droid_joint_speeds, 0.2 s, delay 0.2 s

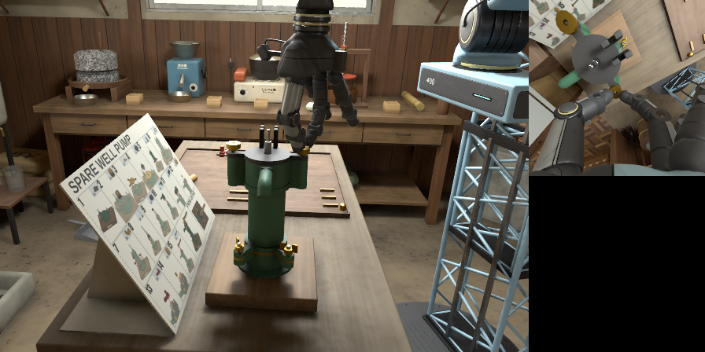R joints -72 50 -65 107 53 60 124, 626 280 1170, 0 -1 -100, -77 -64 0, 10, tips 0 -19 176, 30 125 156, 0 14 178, -30 123 159. Torso joints 707. Base. Camera 859 985 1392, -21 -90 -37, -98 21 2

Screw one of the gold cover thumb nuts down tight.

[0.16, -0.20, 0.28, -0.05, -0.29, -0.13, -1.50, 0.94, 0.000, 0.005, -0.002, 0.000, 0.000, 0.000, 0.000, 0.007, 0.003, 0.000, 0.000, 0.000, -0.001, 0.000, 0.000, 0.00]
